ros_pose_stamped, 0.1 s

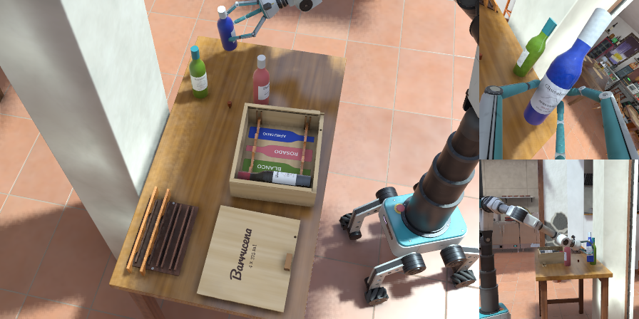R 684 -629 168, 93 6 -36, 15 -96 23, 47, tips 0 -50 198, 14 14 196, -16 13 197. Base. Camera 872 812 1611, -8 -52 -85, -98 19 -3
pose: {position: {x: 0.6838, y: -0.6291, z: 0.1684}, orientation: {x: 0.815, y: 0.130, z: 0.563, w: 0.053}}
gripper: {position: 0.0472}
thumb: {thumb_x: 0.0000, thumb_y: -0.0502, thumb_z: 0.1983}
index: {index_x: 0.0137, index_y: 0.0137, index_z: 0.1964}
middle: {middle_x: -0.0158, middle_y: 0.0127, middle_z: 0.1971}
base: {forward: 0.0000, left: 0.0000, turn_left: 0.000}

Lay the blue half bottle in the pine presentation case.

pose: {position: {x: 0.7052, y: -0.5871, z: 0.2036}, orientation: {x: 0.828, y: 0.272, z: 0.484, w: 0.079}}
gripper: {position: 0.0324}
thumb: {thumb_x: 0.0000, thumb_y: -0.0055, thumb_z: 0.1888}
index: {index_x: 0.0132, index_y: -0.0152, index_z: 0.1900}
middle: {middle_x: -0.0126, middle_y: -0.0158, middle_z: 0.1902}
base: {forward: -0.0001, left: 0.0000, turn_left: 0.000}
